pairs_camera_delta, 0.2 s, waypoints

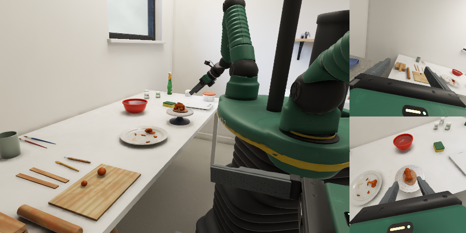R 118 -153 1365, -63 56 54, 49 -26 83, 60. L 36 100 253, -90 -9 42, 43 -34 84, 110. Base. Camera 496, 2 -95 -31

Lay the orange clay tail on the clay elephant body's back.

R: position x=+2 y=+0 z=-1 rotation rx=+0.1 ry=+0.1 rz=-0.1 | L: position x=+0 y=+0 z=+0 rotation rx=+0.0 ry=+0.0 rz=+0.0 | base forward=+0 left=+0 turn_left=+0.0
